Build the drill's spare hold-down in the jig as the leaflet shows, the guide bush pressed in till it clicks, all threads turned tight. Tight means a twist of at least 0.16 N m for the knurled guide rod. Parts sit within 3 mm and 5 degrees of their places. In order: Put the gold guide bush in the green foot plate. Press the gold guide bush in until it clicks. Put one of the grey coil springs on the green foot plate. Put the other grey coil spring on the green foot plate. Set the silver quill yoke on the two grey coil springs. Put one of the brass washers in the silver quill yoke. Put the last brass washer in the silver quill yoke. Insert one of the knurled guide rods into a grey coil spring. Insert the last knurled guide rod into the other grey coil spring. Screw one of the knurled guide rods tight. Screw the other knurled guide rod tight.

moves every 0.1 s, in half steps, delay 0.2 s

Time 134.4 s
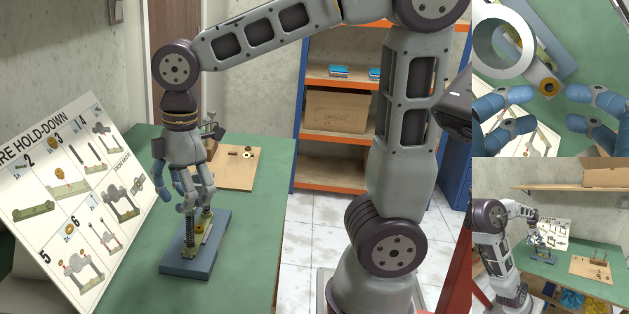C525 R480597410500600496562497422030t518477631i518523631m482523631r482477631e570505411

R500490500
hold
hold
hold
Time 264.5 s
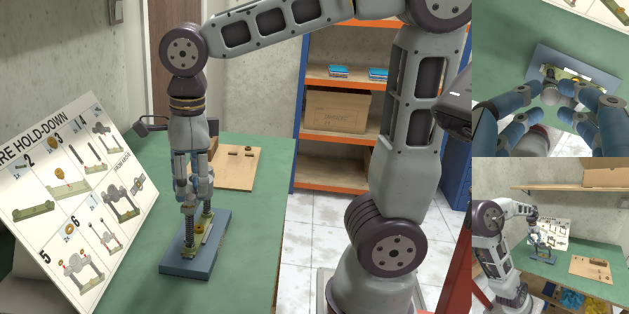C525 R483591413500600500467500594016t518484646i518516647m482516646r482484647e575505411

R500500500498384499500
R500500500500384500500
R500500500500382500500
R500500500500382500500
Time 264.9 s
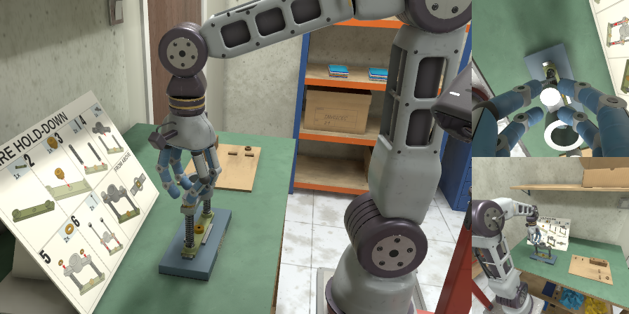C525 R483591413500600500409500540016t518484646i518516647m482516646r482484647e574505411

R500500500498382499500
R500500500498382499500
R500500500498382499500
R500502500500390500500
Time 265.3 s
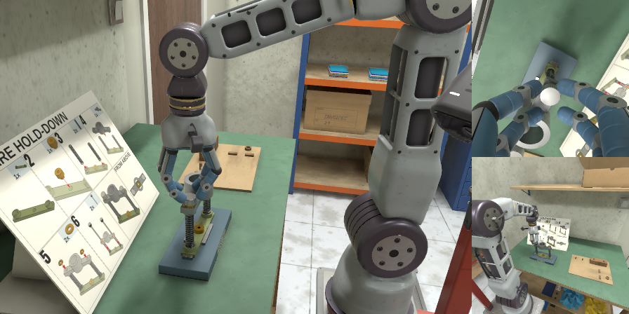C525 R483591413500600500408500461016t518484646i518516647m482516646r482484647e575505411

R500510500500428500500
R500518500500470500500
R500514500
R500506500t500501500i500498500m500499500r500502500
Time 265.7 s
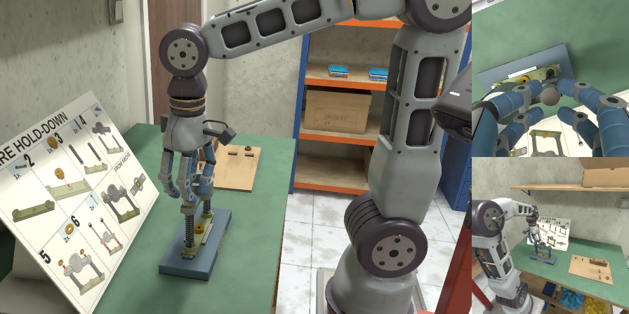C525 R483592413500600500455500411016t518484646i518516647m482516646r482484647e574505411

Rt500504500i500495500m500496500r500505500
Ri500495500r500505500
Rt500504500i500495500m500496500r500505500
Rt500504500i500495500m500496500r500505500
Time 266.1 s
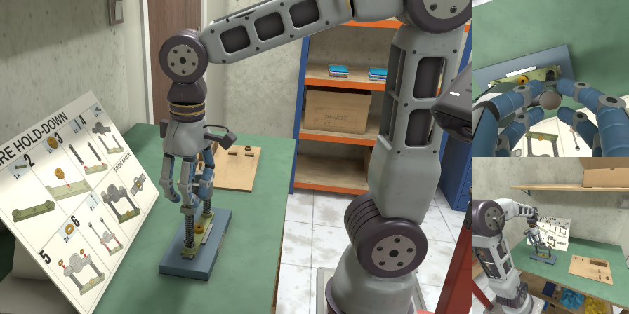C525 R483594413500600500457500410013t518485646i518514647m482515646r482485647e574505411

Rt500504500i500495500m500496500r500505500
Rt500504500i500494500m500496500r500506500
Rt500505500m500495500
Rt500505500m500495500
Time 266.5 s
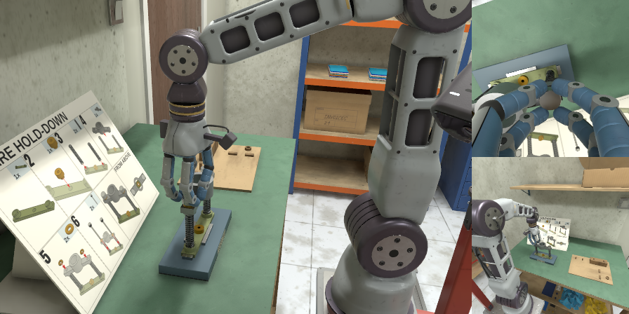C525 R483594413500600500457500410003t518490647i518509647m482510646r482491647e574505411

Rt500507496i500487494m500490495r500512494
Rt500521488i500468480m500471482r500532480
Rt500532478i500455464m500457466r500545464
R500498500500506500500t500533476i500454459m500456462r500546460
